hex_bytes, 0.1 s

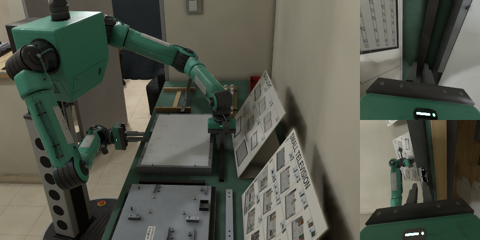R -207 777 1380, 100 0 -10, 0 100 1, 14. L 130 799 1306, 1 100 -1, -99 1 11, 17. Base. Camera 814, -3 46 89, 100 5 0

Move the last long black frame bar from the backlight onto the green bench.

800800800800800800DFB800800800800800800B9E800800800
